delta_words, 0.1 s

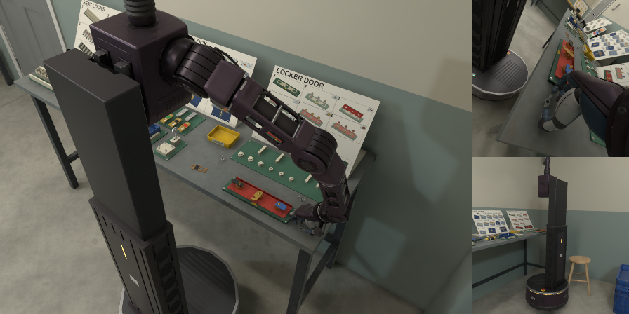R 213 998 728, 0 100 0, -71 0 71, 22, tips 13 16 90, 14 64 91, 5 37 62, -8 34 55, -18 32 50. Base. Camera 1803, 0 68 73, 100 0 0

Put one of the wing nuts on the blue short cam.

R left 1 down 2 close 1m500500500r500500499l500501500 B500500500
